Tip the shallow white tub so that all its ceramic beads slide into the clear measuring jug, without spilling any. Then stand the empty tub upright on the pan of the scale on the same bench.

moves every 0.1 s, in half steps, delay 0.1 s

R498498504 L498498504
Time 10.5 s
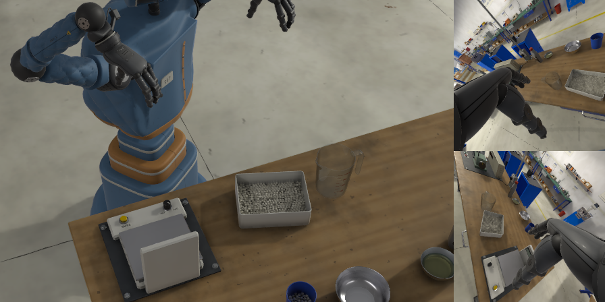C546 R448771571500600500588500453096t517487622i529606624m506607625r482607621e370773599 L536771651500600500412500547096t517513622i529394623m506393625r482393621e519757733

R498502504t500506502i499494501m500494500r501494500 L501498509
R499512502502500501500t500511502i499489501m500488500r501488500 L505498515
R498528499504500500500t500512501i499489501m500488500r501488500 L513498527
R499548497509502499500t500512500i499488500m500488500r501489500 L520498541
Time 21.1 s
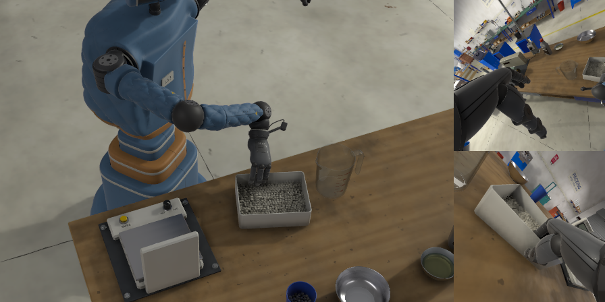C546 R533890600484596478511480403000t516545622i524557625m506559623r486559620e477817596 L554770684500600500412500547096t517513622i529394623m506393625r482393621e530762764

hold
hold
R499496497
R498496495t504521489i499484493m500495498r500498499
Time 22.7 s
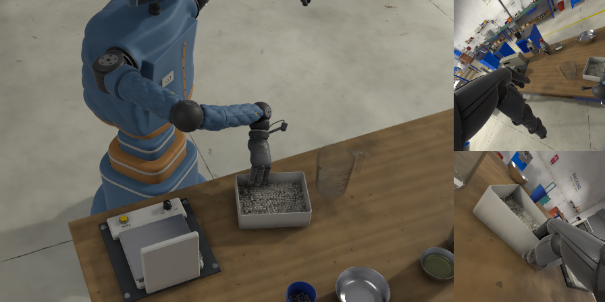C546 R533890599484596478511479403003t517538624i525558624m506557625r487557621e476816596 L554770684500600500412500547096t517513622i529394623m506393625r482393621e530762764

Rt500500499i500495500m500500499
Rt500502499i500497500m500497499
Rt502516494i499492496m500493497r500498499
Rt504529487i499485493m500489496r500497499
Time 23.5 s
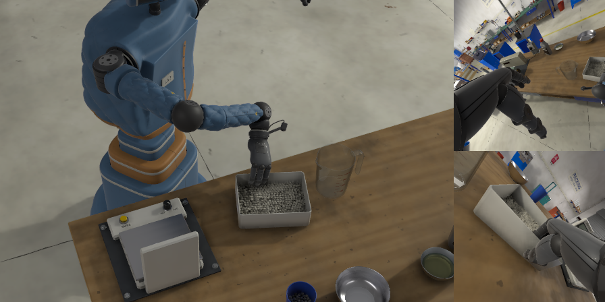C546 R533890599484596478511480403000t516542623i524555624m506555625r487557621e476816596 L554770684500600500412500547096t517513622i529394623m506393625r482393621e530762764

hold
hold
R498492499
R499484497
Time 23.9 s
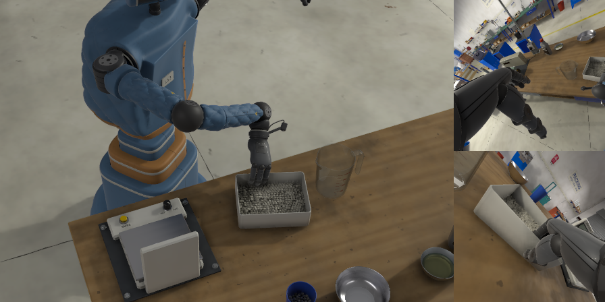C546 R533890599484596478512480403000t516542623i524555624m506555625r487556620e476816596 L554770684500600500412500547096t517513622i529394623m506393625r482393621e530762764

R500468496
R500452494
R504434491
R505420489
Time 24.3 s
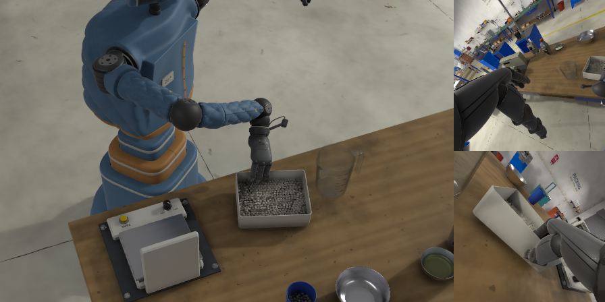C546 R533884598484596478512480403000t516542623i524555624m506555625r486557621e475814595 L554770684500600500412500547096t517513622i529394623m506393625r482393621e530762764

R504404491e494444504
R502388496e493422512
R502380501e493406523
R501380503494498500500t509538480r500495498e490420524
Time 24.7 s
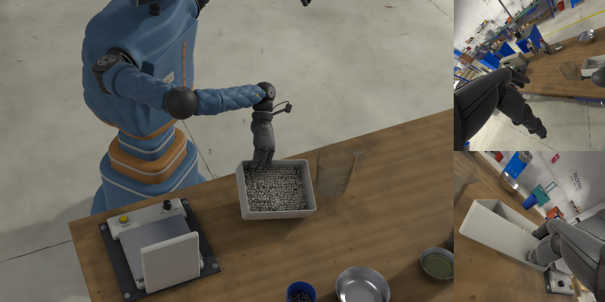C546 R534864596483597481512482402000t511538624i524553623m506554625r486560621e472801594 L554771684500600500412500547096t517513622i529394623m506393625r482393621e530762764

R500380500495494502500e486436518
R499388502498486506500e482432523
R502402501497478507500e482438523
R504416500494470508500e482458512
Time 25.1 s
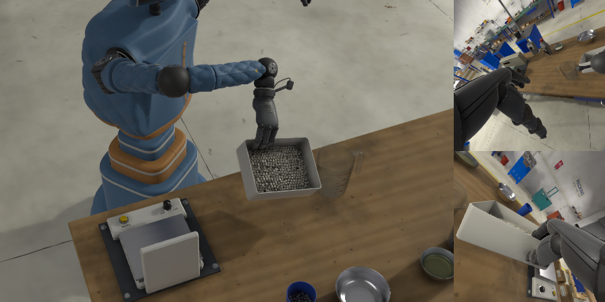C546 R534841596479596480520485403000t511538623i524552623m506554625r486561621e468785598 L554771684500600500412500547096t517513622i529394623m506393625r482393621e530762764

R507430494494466508500e481472503
R511438489494466508500e482478501
R514444487494466508500e487484501
R517446485492466508500e489488500
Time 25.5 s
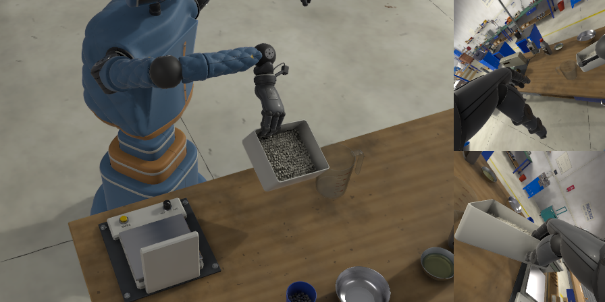C546 R537827593475593473549488414000t511539623i524552623m506554626r486562622e462777599 L554771684500600500412500547096t517513622i529394623m506393625r482393621e530762764

R521450481492466508500e493496497
R523454477492466508500
R524458473493466506500
R526460474491466505500
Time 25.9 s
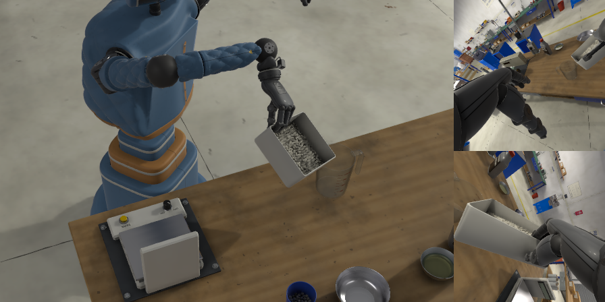C546 R541820588474590466568492428000t510539623i524552622m506555626r486562622e461776598 L554770684500600500412500547096t517513622i529394623m506393625r482393621e530762764

R526462474490466504500
R526468474489466506500
R526470474490466504500
R525472476490466504500
